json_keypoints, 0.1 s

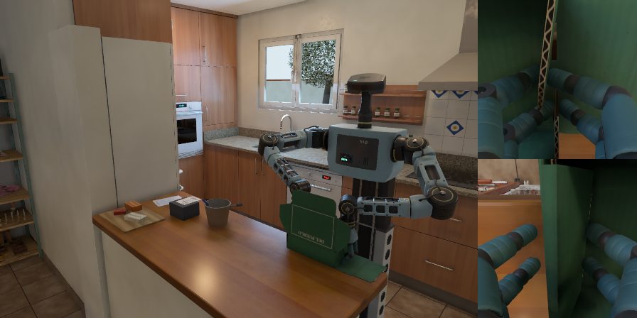R 406 -93 970, 0 0 -100, -1 100 0, 42, tips 18 -26 131, 19 33 131, -19 33 131, -19 -25 130. L 410 126 956, 0 0 -100, 0 100 0, 0, tips 18 -3 122, 19 -17 129, -19 -8 128, -19 7 128. Base. Camera 1491 662 1627, -67 -70 -23, -72 69 -1
{"right": {"points": [406.7, -92.9, 1089.6, 406.8, -123.9, 969.6, 406.0, -62.0, 969.6], "thumb": [18.3, -25.5, 131.0], "index": [18.6, 32.6, 131.0], "middle": [-18.6, 32.6, 131.1], "ring": [-18.6, -25.1, 130.5]}, "left": {"points": [409.9, 126.3, 1076.4, 410.0, 135.8, 956.4, 410.0, 115.8, 956.5], "thumb": [18.4, -2.8, 122.1], "index": [18.6, -17.2, 129.4], "middle": [-18.6, -7.7, 128.0], "ring": [-18.6, 7.5, 128.4]}, "base": [0.0, 0.0, 0.000]}

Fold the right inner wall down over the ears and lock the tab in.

{"right": {"points": [407.5, -93.5, 1091.1, 407.6, -124.2, 971.2, 406.8, -63.1, 971.1], "thumb": [18.1, -25.4, 131.1], "index": [18.6, 32.3, 131.9], "middle": [-18.6, 32.3, 132.0], "ring": [-18.6, -25.8, 131.3]}, "left": {"points": [409.9, 125.9, 1074.3, 410.0, 135.7, 954.3, 410.0, 115.7, 954.3], "thumb": [18.6, -8.1, 118.9], "index": [18.6, -7.5, 126.2], "middle": [-18.6, -4.0, 126.8], "ring": [-18.6, 2.7, 126.5]}, "base": [-0.1, 0.0, 0.000]}
